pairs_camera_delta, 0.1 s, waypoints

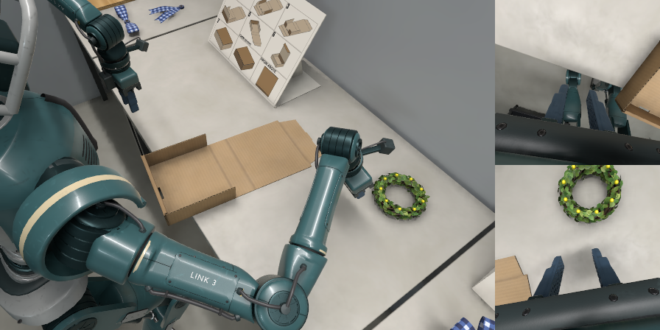R 248 46 817, 36 40 84, 43 73 -53, 45. L -313 -164 928, -1 60 80, 65 61 -46, 30. Base. Camera 1616, 1 -60 -80

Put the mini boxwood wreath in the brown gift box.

R: position x=+37 y=+11 z=-5 rotation rx=-1.0 ry=+3.8 rz=+7.1 grip=+3 | L: position x=+1 y=+0 z=+0 rotation rx=+0.5 ry=-0.1 rz=+0.1 grip=-1 | base forward=+0 left=+0 turn_left=+0.0
